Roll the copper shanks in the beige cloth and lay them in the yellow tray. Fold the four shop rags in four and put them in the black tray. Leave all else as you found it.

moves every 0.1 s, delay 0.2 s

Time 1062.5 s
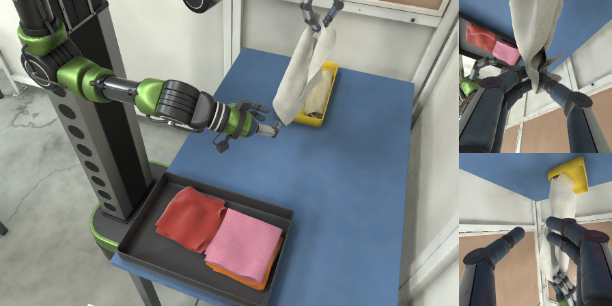C549 R523648405567550555437500577028t500477646i512522646m488522646e398624429 L553609445501591459600501506000t500509647i512492648m488493649e482617504

hold
hold
hold
hold
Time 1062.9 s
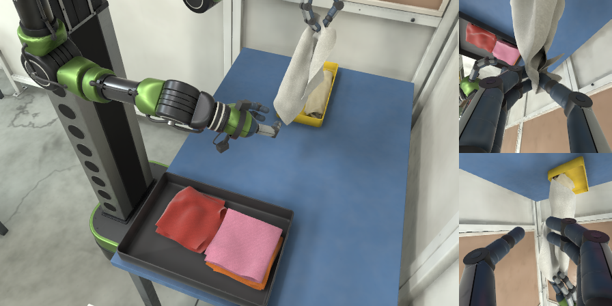C549 R523648405567550555437500577028t500477646i512522646m488522646e398624429 L553609445501591459600501506000t500509647i512492648m488493649e482617504

hold
hold
hold
hold
hold
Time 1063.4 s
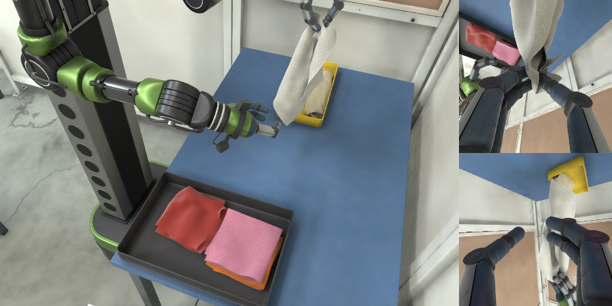C549 R523648405567550555437500577028t500477646i512522646m488522646e398624429 L553609445501591459600501506000t500509647i512492648m488493649e482617504

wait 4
R503500504501499499500
R507500508502497498500
R513500513503496497500
R518501517504495496500
R521500520505494495500
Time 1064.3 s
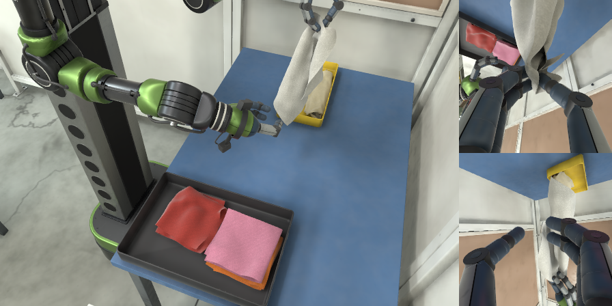C549 R525648407567548557435500576028t500477646i512522646m488522646e399624429 L553609445501591459600501506000t500509647i512492648m488493649e482617504

R522501521505494494500
R522501521505494494500
R521501520505494494500
R518501518505495495500
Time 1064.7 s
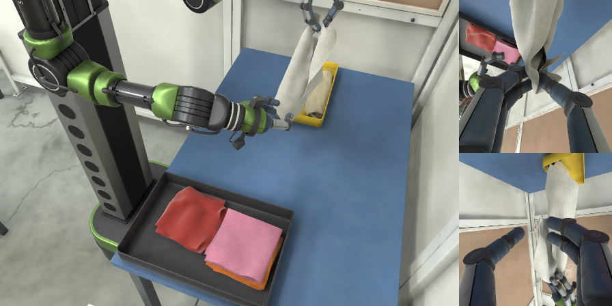C549 R532648413565542563431500572028t500477646i512522646m488522646e403624426 L553610445501591460600501506000t500509647i512492648m488493649e482617504

R514500514504496496500
R509500509
hold
hold
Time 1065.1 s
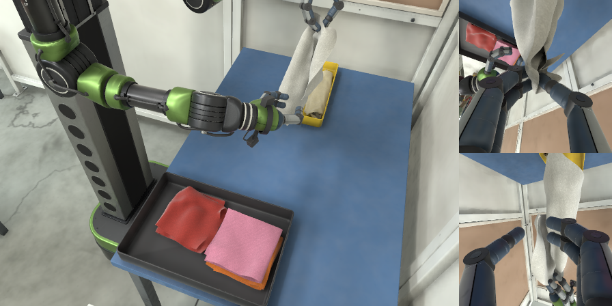C549 R538648419564535569427500568028t500477646i512522646m488522646e408625424 L553609445501591460600501506000t500509647i512492648m488493649e482617504

R499499501
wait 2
R501500503
R505500506501500499500
R509501510502501498500
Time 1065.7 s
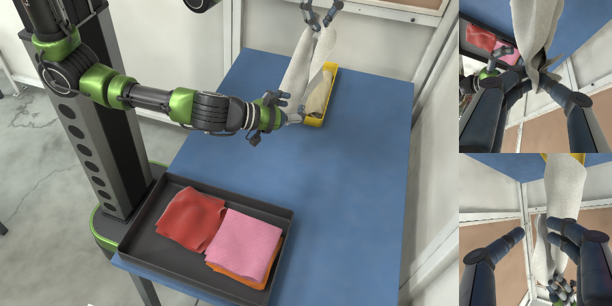C549 R538648419564534569426500568028t500477646i512522646m488522646e409625424 L553609445501591459600501506000t500509647i512492648m488493649e482617504

R513502514503501497500
R515502516503502497500
R515502517503502497500
R515501517503502497500
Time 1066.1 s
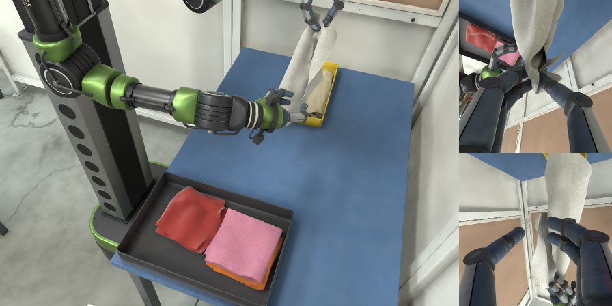C549 R541649422564532569427500568028t500477646i512522646m488522646e410624423 L553609445501591460600501506000t500509647i512492648m488493649e482617504

R515502517503502497500
R516501517503502497500
R515501516503502497500
R513501514
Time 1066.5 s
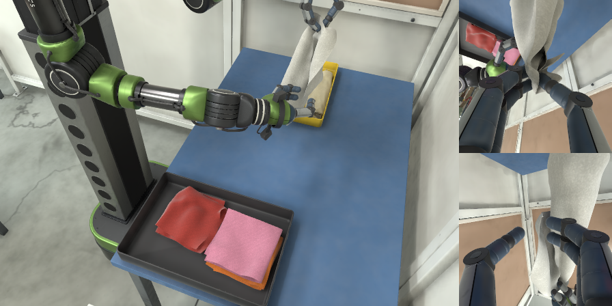C549 R547650427567527569428500570028t500477646i512522646m488522646e413624423 L553609445501591459600501506000t500509647i512492648m488493649e482617504

R510500512502501498500
hold
R502499504
hold
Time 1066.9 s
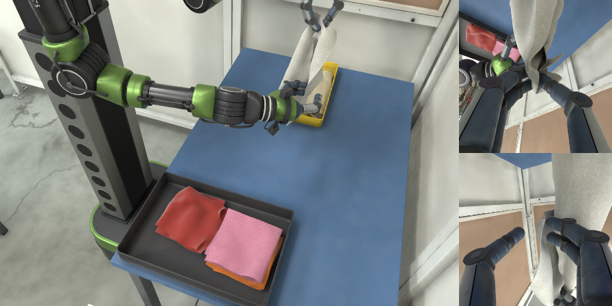C549 R551650432569523569429500571028t500477646i512522646m488522646e416624422 L553609445501591459600501506000t500509647i512492648m488493649e482617504

hold
hold
R499500501t500505500i500496500m500495500
R498501501
R498501502t500505500i500496500
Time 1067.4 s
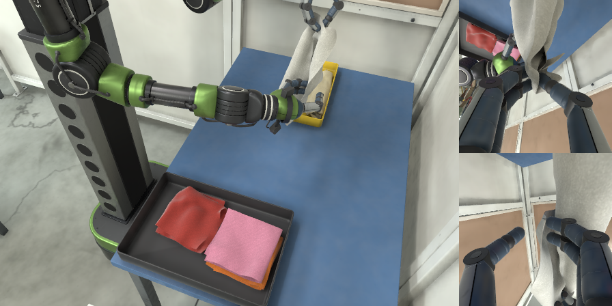C549 R552650433569522569430500571028t500477646i512522646m488522646e417624422 L553609445501591459600501506000t500509647i512492648m488493649e482617504

R498502502t500505500i500496500m500495500
R498501502t500505500i500496500m500495500
R498501502t500505500i500496500m500495500
R497501502t500505500i500496500m500495500
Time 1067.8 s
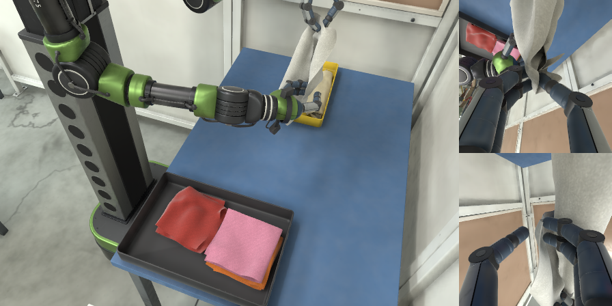C549 R552651433569523569430500571016t500484646i512517646m488516646e417624422 L553609445501591459600501506000t500509647i512492648m488493649e482617504

R497501502t500505500i500496500m500495500
R497501503t500505500i500496500m500495500
R497500503t500506500i500495500m500495500
R497499503t500506500i500495500m500495500
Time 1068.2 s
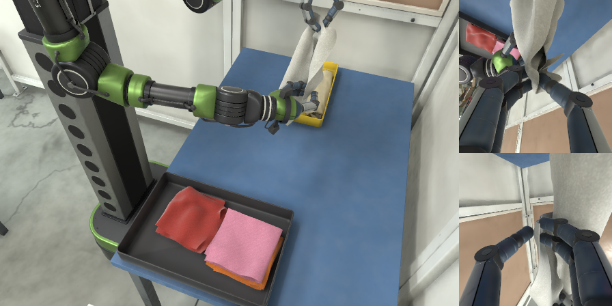C549 R552651433569523569430500571004t500490646i512512646m488510647e416624422 L553609445501591459600501506000t500509647i512492648m488493649e482617504

R497499503t500506500i500495500m500495500
R497499502t500505500i500495500m500494500
Rt500505499i500494500m500493499
Rt500503498i500493499
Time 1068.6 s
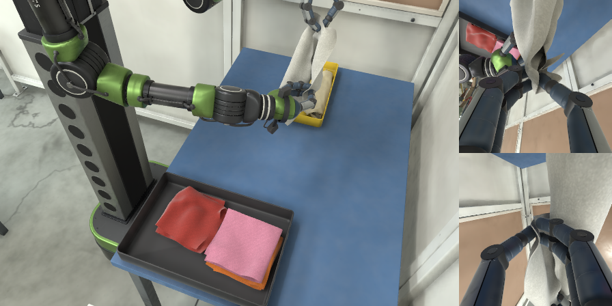C549 R551651434569523569429500571000t500494647i512508647m488507648e416624423 L553609445501591459600501506000t500509647i512492648m488493649e482617504

Rt500505498i500497499m500495498
Rt500514494i500491496m500489495
Rt500522488i500486492m500483491
Rt500527484i500481490m500479489
hold
Rt500525485
